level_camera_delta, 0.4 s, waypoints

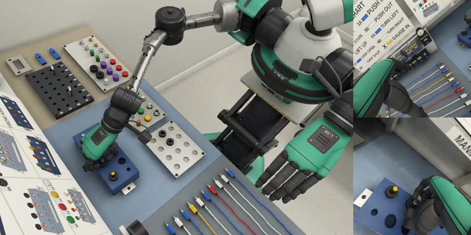R -126 674 308, 2 100 0, -74 1 -67, 11, tips 18 29 106, 18 64 108, 6 45 63, -10 42 56, -22 42 51. L 269 431 208, 0 100 0, 74 0 67, 96, tips 15 12 123, 21 -106 124, 4 -106 125, -13 -107 122, -28 -104 102. Base. Camera 727, 11 80 59, 99 -13 0

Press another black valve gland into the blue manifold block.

R500507500500500500489t502522488i505478486m500500501r500500501l501499501 L500500500 B500500500
